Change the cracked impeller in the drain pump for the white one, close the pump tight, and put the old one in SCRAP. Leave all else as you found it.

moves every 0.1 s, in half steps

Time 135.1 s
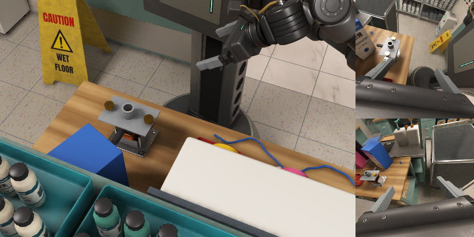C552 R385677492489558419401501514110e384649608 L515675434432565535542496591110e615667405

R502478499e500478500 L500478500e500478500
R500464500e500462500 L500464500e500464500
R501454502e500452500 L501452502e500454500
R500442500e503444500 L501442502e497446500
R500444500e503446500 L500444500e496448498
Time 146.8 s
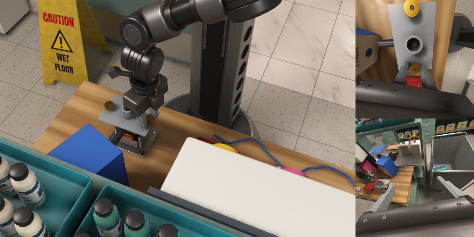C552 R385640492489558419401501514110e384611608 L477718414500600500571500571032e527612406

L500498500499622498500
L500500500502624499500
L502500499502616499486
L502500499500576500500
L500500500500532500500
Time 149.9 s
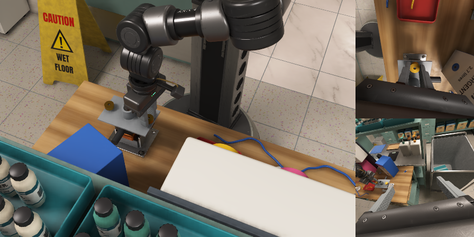C552 R385640492489558419401501514110e384611608 L477718414500600501453501412023e531624401

L500498497498376501500
L502498499498378501500e502502499
L502498499498378501500e498496501
L502498499498386501500
L500498500498424501500e497496502
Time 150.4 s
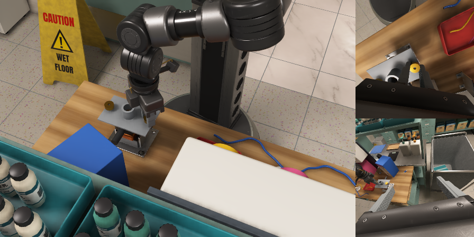C552 R385640492489558419401501514110e383611608 L477718414500600501553500415023e531624401

L500498500498468501500
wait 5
L500496500
hold
hold
L500496500500500500510
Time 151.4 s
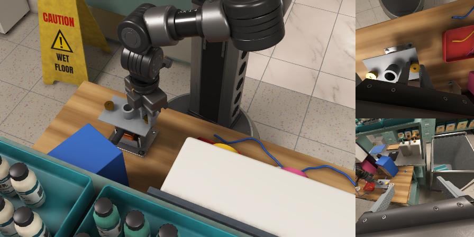C552 R385640491489558419401501514110e384611608 L477718414500600500564500423023e531624401

L500496500500500500509
hold
hold
L501502502500526500500
L500502500500570500500
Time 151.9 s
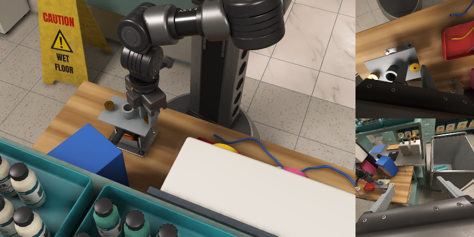C552 R385640492489558419401501514110e384611608 L477717414500600500555500417032e531624401

L500500500499606498500
L500498500499620498500e492474509
L501500502500622500500
L501500502502622499500
L500500500502624499500e490476510
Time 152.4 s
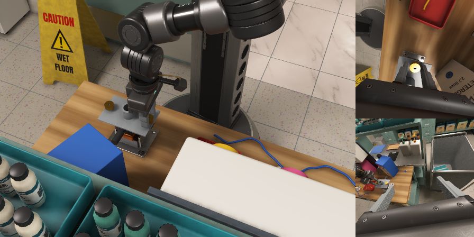C552 R385640492489558419401501514110e384611608 L477717414500600500457500410032e530619402

L500500497500622500500
L502500499500622500500
L501500502500622500500e490474513
L498498501500624500500
L500498500500622500500e493486508
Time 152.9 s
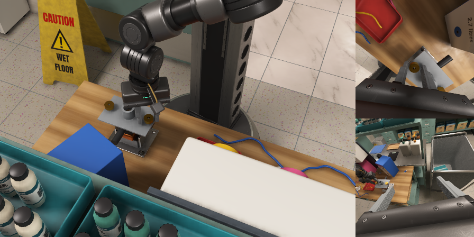C552 R385640492489558419401501514110e384611608 L477717414500600500400500493032e527612406

L501498502500622500500
L502500499500624500500e500498500
L502500499500622500500e502502499
L500500500500620500500
L500500500500622500500e502502499
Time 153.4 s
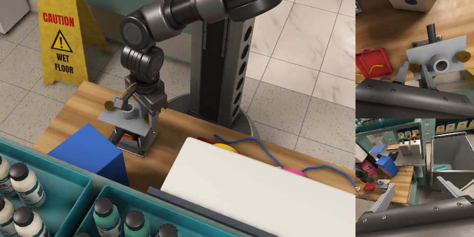C552 R385640492489558419401501514110e384611608 L477717414500600500445500583032e527612406

L500498500499622498500
L501502502499622498500e500506497
L500500500500622500500
L500502500502622499500e503502498
L502498499502622499500e500500500
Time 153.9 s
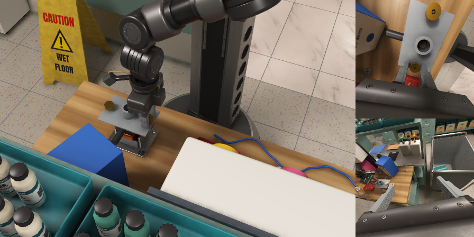C552 R385640492489558419401501514110e383611608 L477718414500600500545500589032e527611406

L501500502502624499500e503504498
L500498500500624500500e502502499
L500500500500622500500
L500500500500622500500
L500500500500598500486
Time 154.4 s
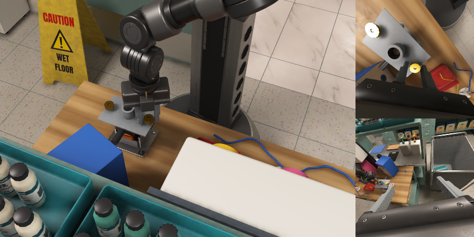C552 R385640492489558419401501514110e384611608 L477718414500600500600500505032e527611407

L500500500499552498500
L500498500500516500500
L502500499
hold
hold
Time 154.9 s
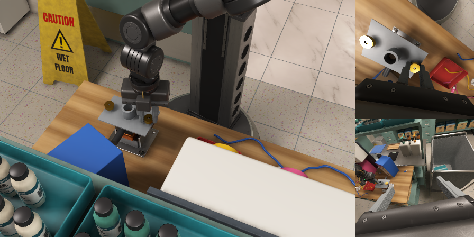C552 R385640492489558419401501514110e384611608 L477717414500600500600500491024e526609407

L499500498500474500493
L499500498500430500500
L499500498498392501504
L499500498498378501500
L500498500498376501500e511518488
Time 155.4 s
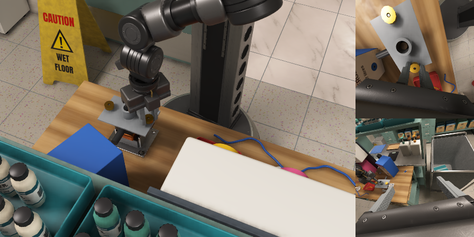C552 R385640492489558419401501514110e384611608 L477717414501600500581499559023e528613405

L500498500498378501500
L500498500498376501500
L500498500498376501500
L500498500498376501500
L500498500498378501500e507520492
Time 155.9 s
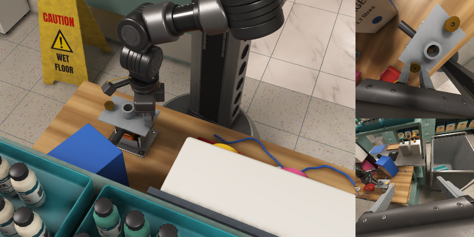C552 R385640492489558419401501514110e384611608 L477717414501600501489499599023e530619403

L500498500498376501500
L500498500498376501500
L500498500498376501500
L500498500498376501500e502504499
L500498500498378501500e497496502
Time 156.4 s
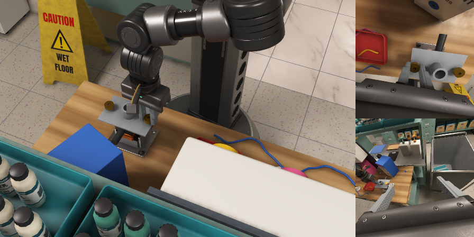C552 R385640491489558419401501514110e384611608 L477717414500600501407500538023e531624401

L500498500498378501500
L500498500498378501500e498498501
L500498500498376501500e497496502
L500498500498378501500e498498501
L500498500498378501500e498498501
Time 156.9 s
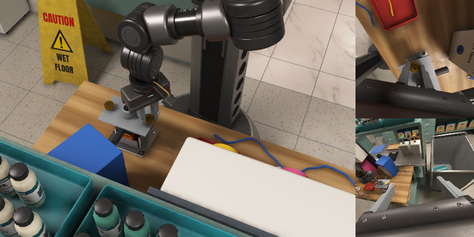C552 R385640492489558419401501514110e384611608 L477717414500600500421500439023e531624401

L500498500498376501500
L497498500498376501500e498494501
L499498498500376503500e503494500
L499498498498376501500
L499498498498378501500e498498501
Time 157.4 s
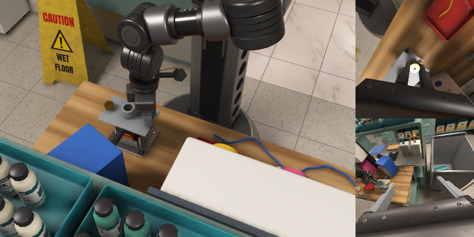C552 R385640492489558419401501514110e384611608 L477717414501600500514500401023e531624401

L499498498498376501500e498496501
L499498498498400501500
R500500500 L499498498498446501500
L499498498498484501500
hold
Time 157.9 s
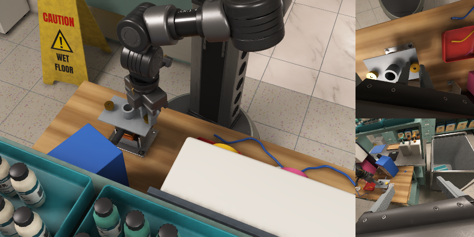C552 R385640492489558419401501514110e384611608 L477717414500600500565500424023e531624401

hold
L499498498498500501510
L499498498498500501509
hold
L501500502500502500500
L501500502500526500500
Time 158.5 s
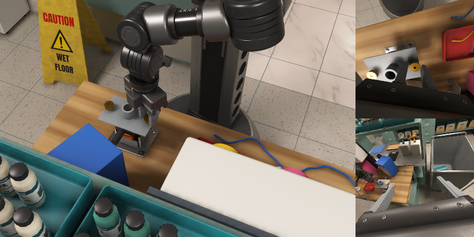C552 R385640492489558419401501514110e384611608 L477717414500600500565500424032e531624401

L501500502500572500500
L500500500500608500500e495478507
L500502500500622500500
L500500500499622498500
L501500502500622497500e490474510
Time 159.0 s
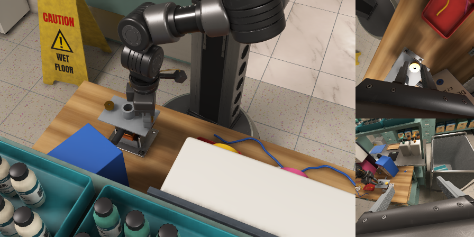C552 R385640492489558419401501514110e384611608 L477717414500600500487500401032e531620402

L500500500500622497500
L500500500500622500500
L500500500500622500500e493474511
L502498499500624500500
L500500500500624500500
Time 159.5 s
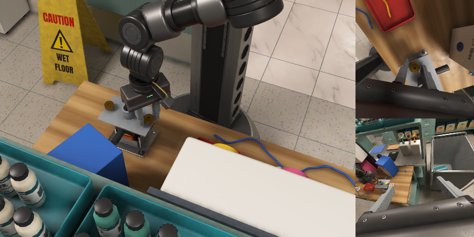C552 R385640492489558419401501514110e384611608 L477717414500600500407500463032e528614405

L500500500502622499500
L500500500502624499500e494494505
L502500499500624500500
L500500500500620500500e502502499
L500500500500622500500
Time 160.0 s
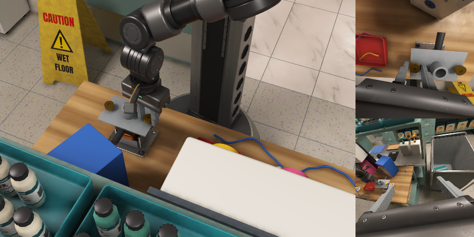C552 R385640492489558419401501514110e384611608 L477717414500600500422500562032e527611406

L501500502500622500500e502502499
L500500500500624500500
L500500500500624500500e502502499
L500500500500622500500e503502498
L503500500500622500500e502508496
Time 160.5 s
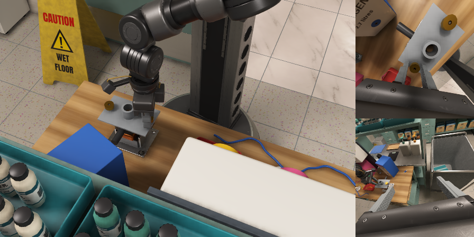C552 R385640492489558419401501514110e384611608 L477717414500600500515500599032e527612406

L500500500500624500500e497504500
L500500500499622498500
L500500500499622498500e500502500
L500498500502622499500
L503500500502622499500
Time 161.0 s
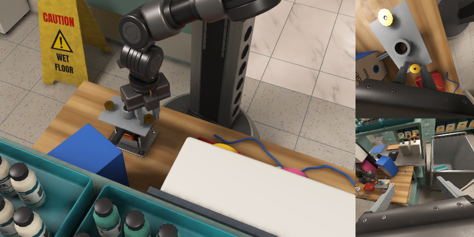C552 R385640492489558419401501514110e384611608 L477717414500600500594500535032e527612406

L502500499500598500486
L501502502500552500500
L500500500500516500500
hold
hold
hold
